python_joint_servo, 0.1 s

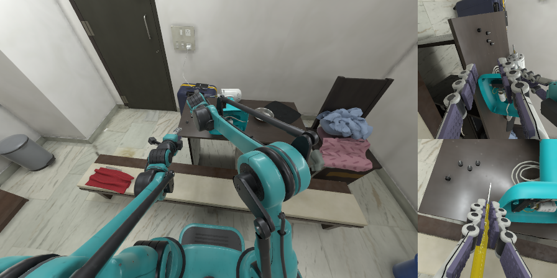R joints -29 30 111 -20 56 -146, 704 108 201, 63 2 -78, 2 -100 -1, 6. L joints 5 -7 136 6 29 83, 539 207 201, 87 2 -48, 48 1 87, 34. Torso joints 14. Camera 50 9 766, 64 6 -77, 9 -100 0
right.servo_j([-0.502, 0.524, 1.933, -0.355, 0.971, -2.549])
right.gripper.move(0.006)
left.servo_j([0.081, -0.118, 2.376, 0.110, 0.507, 1.440])
left.gripper.move(0.034)
torso.move(0.014)

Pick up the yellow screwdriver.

right.servo_j([-0.463, 0.368, 1.895, -0.342, 0.997, -2.553])
right.gripper.move(0.000)
left.servo_j([-0.052, -0.159, 2.334, -0.186, 0.511, 1.479])
